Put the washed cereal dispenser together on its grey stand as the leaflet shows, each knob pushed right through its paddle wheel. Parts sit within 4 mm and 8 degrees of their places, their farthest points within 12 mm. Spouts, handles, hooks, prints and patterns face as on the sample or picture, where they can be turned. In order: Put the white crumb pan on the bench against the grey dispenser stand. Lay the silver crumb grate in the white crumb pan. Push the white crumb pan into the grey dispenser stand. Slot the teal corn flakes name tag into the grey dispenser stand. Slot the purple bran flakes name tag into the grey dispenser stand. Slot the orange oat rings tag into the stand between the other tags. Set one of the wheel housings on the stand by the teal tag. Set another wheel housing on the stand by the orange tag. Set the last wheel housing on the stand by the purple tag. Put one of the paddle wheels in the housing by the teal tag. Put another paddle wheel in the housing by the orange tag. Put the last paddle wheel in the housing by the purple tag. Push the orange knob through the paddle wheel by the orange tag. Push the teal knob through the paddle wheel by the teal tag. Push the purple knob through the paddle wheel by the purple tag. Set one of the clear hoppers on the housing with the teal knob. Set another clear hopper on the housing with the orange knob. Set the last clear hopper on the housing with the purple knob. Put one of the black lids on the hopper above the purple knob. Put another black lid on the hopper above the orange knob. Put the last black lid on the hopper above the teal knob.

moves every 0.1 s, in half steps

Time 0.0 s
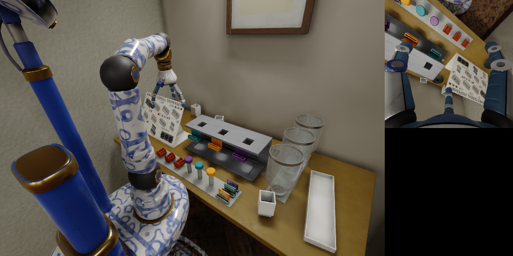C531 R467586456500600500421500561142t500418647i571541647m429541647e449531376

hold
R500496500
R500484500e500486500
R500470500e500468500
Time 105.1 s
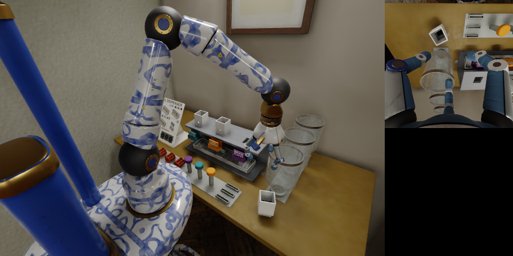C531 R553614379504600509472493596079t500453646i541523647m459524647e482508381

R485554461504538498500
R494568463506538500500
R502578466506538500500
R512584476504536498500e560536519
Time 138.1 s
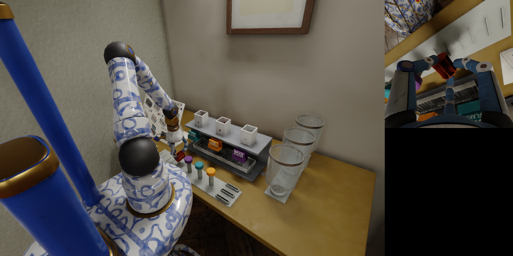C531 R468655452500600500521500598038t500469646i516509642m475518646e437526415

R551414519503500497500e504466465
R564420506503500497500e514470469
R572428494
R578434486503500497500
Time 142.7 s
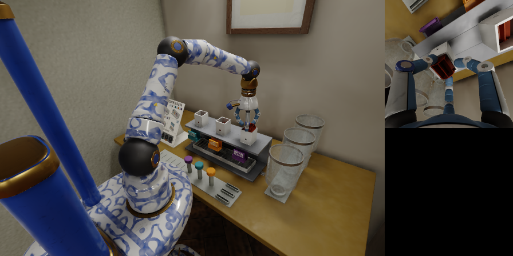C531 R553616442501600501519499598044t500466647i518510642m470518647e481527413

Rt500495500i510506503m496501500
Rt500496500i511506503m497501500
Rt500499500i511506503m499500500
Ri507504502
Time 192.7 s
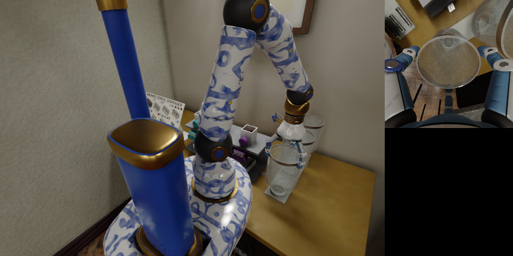C531 R580624395500600500598500478117t500433647i558533647m443532646e528502372

Rt500514501i479488501m521488501
hold
Rt500514501
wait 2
R500492500
R500482500
R500472500
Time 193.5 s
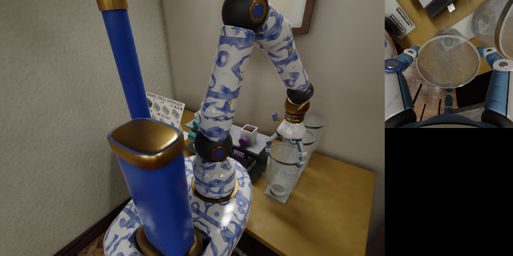C531 R580622395500600500598500478115t500433647i557532647m444531647e527502372

R497464500
R493448502
R486434503
R472418506
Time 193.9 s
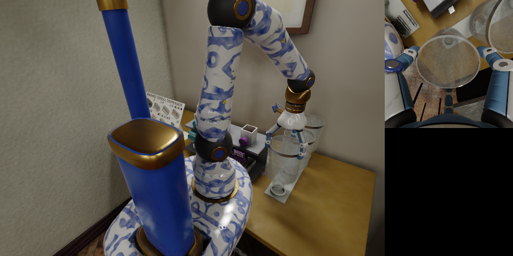C531 R578611395501600500598499478115t500433647i557532647m444531647e517500370

R462406511497500500500
R452402518
R448406526
R443414534499500501500
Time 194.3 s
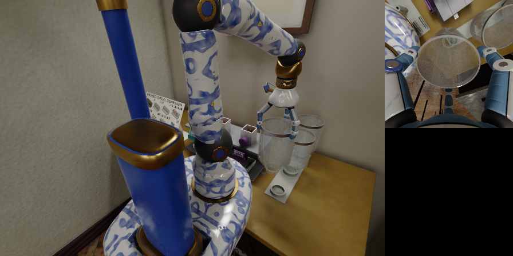C531 R570593398501600499598499478115t500433647i557532647m444531647e499500366

R439418541
R436426550499502501500
R434434556
R434442561500500503500
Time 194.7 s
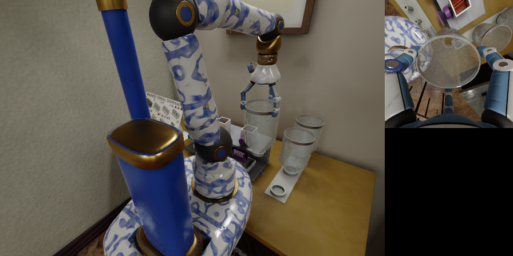C531 R557577408502600498597498478115t500433647i557532647m444531647e489502362

R434448567e489502503
R436456577
R436462583
R438468587503500503500
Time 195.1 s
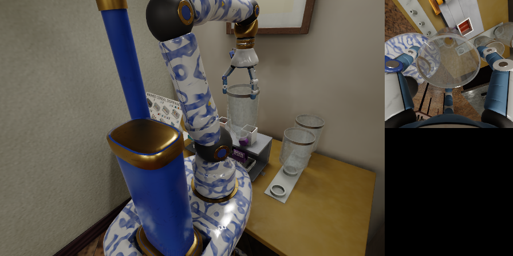C531 R543566423501600497598498478115t500433647i557532647m444531647e489502364

R442474588
R442478591
R441480592
R442484594504500501500
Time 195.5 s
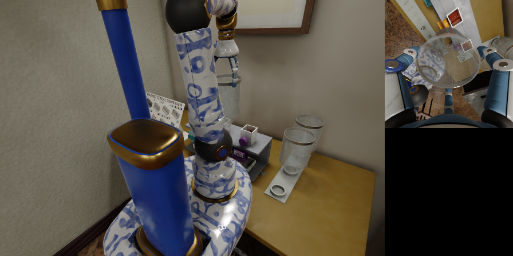C531 R528560445501600498598499478115t500433647i557532647m444531647e499500369

R443488595
R443494595
R443498595
R442500597
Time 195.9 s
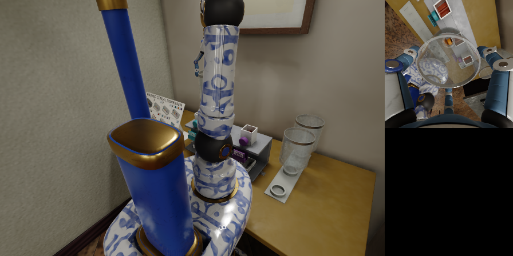C531 R516559465501600499597499478115t500433647i557532647m444531647e519502385

R443504595
R447516588
R453522576504500501500m520491500
R465520555
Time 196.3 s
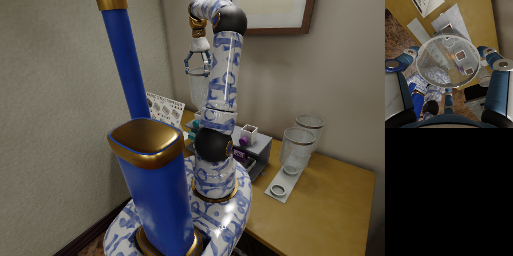C531 R505562483501600499597499478115t500433647i557532647m444532647e525511406

R480514533
R493508516
R497502506
hold
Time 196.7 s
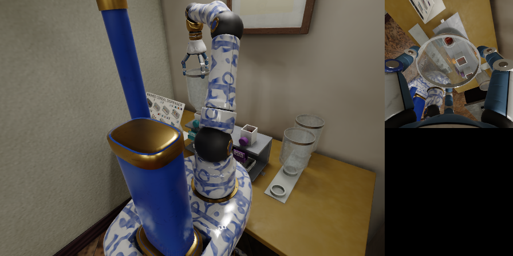C531 R502564488501600500597499478115t500433647i557532647m445532647e524514411

hold
hold
hold
hold
R503506500m519489500
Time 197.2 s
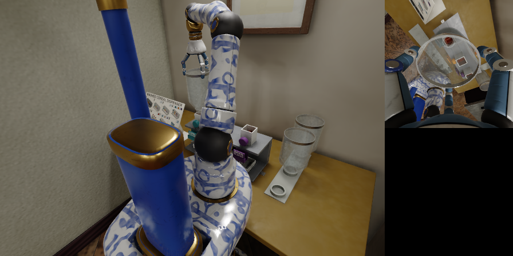C531 R502564488501600500597500478115t500433647i557532647m445532647e524513411

R506516500
R506518500
R503516500e510504501
R501516499
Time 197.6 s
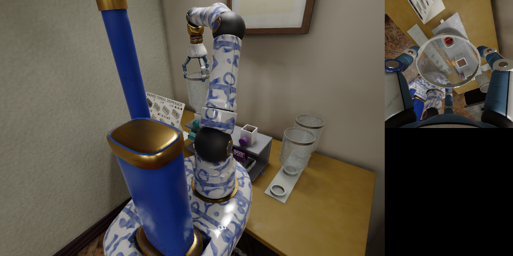C531 R503568488500600500597500478115t500433647i557532647m445532647e525514410

R501518499
R500514500
R500510500
hold
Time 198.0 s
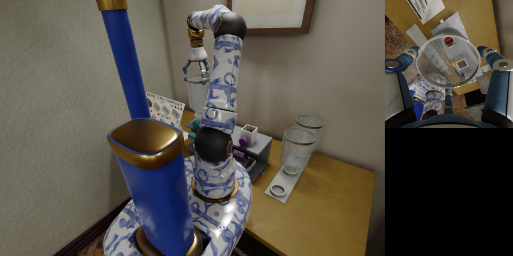C531 R503572488501600500597500478115t500433647i557532647m445532647e526514410

R501500499
hold
R500498500
R500500500t500510501i485492501m514492501
Rt500503501i495497501m505497501
R500498500t500499500i501500500m499500500
R500498500t500499500i501501500m499501500
Rt500499500i501501500m499501500
Rt500498500i502501500m498501500
Rt500495500i505503500m494503500
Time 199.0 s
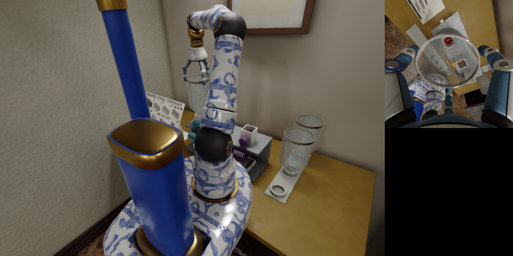C531 R503572488500600500597500478121t500430647i560534647m442533647e526514410

Rm494504500
hold
hold
hold
R500488500t500499500i501501500m499501500
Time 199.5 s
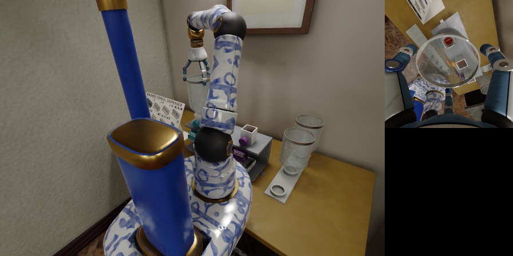C531 R503572488501600500597500478131t500426647i564536647m436537647e526514410

R501474499t500498500i502502500m497501500
R504462496i502502500m498501500
R511456491500498500500
R529458478499492501500
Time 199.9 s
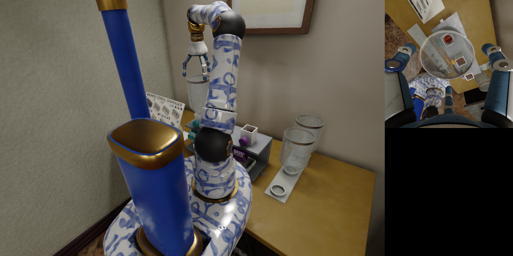C531 R504564487500600501598500478136t500424647i566538647m434538647e525513409

R551466463499484501500
R572480450500480500500
R582496442500478500500e521474431
R583510441499476501500e518478432
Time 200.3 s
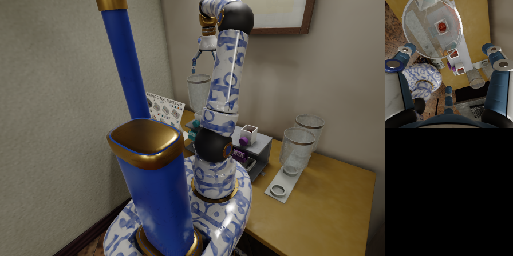C531 R518560477500600501600500492136t500424647i566538647m434538647e529508397

R585522442497476500500e505480436
R583534447499478499500e498482443
R582542451499478499500
R581548452499478499500
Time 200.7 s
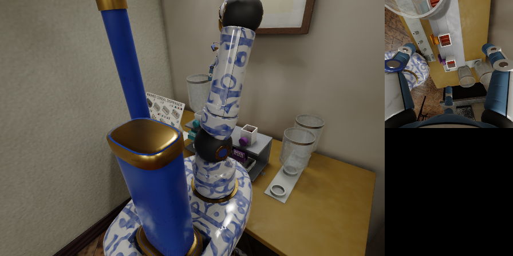C531 R537567465499600500599501510136t500424647i566538647m434538647e529504384

R579550454499478499500
R579550454500478500500
R579552454500476500500
R579552454500476497500e519504480
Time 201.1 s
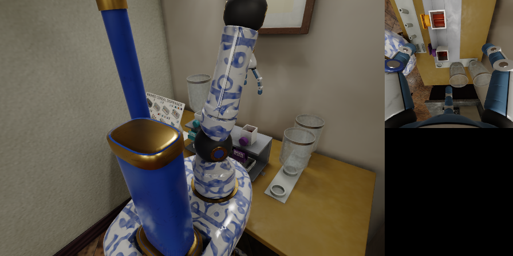C531 R554578455499600500596501527136t500424647i566538647m434538647e530503378

R578552455500478497500
R579552454500478500500
R579552454500476500500
R578552455500472497500
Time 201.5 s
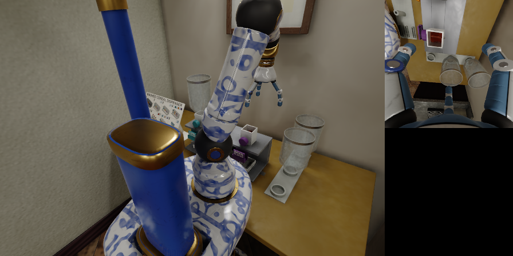C531 R571590445499600500590501544136t500424647i566538647m434538647e537505375

R578552455500470497500
R578552455499472499500e556522479
R579554454499476499500e560526477
R579554454501478499500e554528477
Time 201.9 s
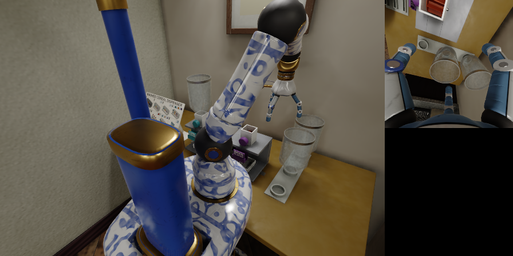C531 R588602435500600499579501562136t500424647i566538647m434538647e549510370

R575552455501478499500e550532479
R568550460499480499500e549532480
R560548466499484499500
R543536475
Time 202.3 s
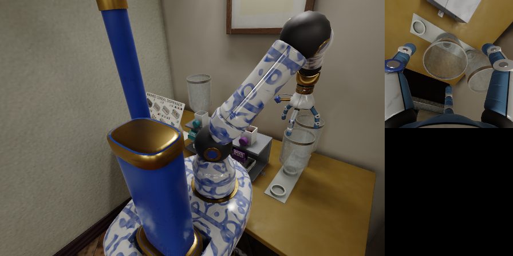C531 R602612427500600500570501572136t500424647i566538647m434538647e560517366

R525522485501498499500
R510510495
hold
hold
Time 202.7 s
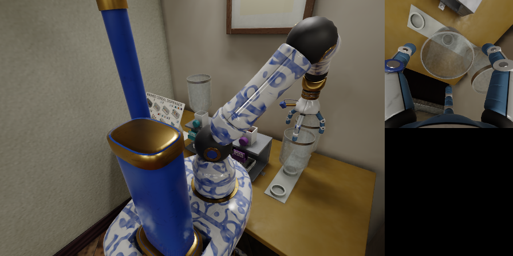C531 R607616424500600500568500573136t500424647i566538647m434538647e562519365

hold
hold
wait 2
R497514497t500506500i496497500m504498500
R496530496
